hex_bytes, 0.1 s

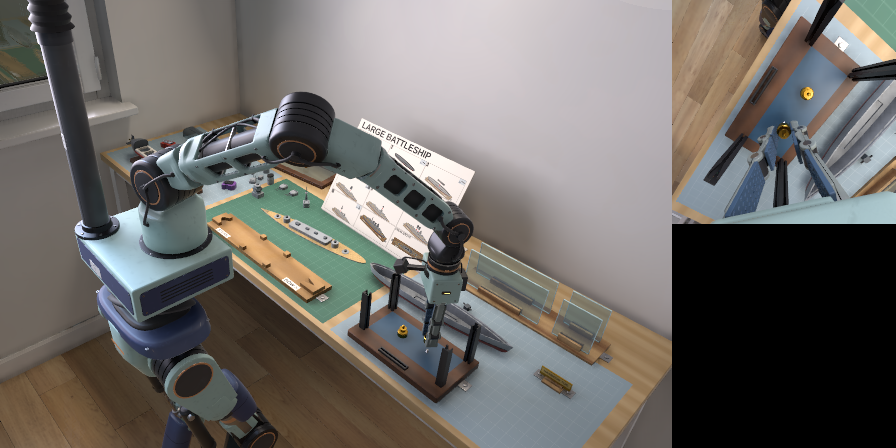R 240 859 895, 0 100 0, -7 0 100, 23. Base. Camera 936, 2 55 84, 100 -4 0

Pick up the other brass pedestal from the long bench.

8007FF854800800800E28800800800
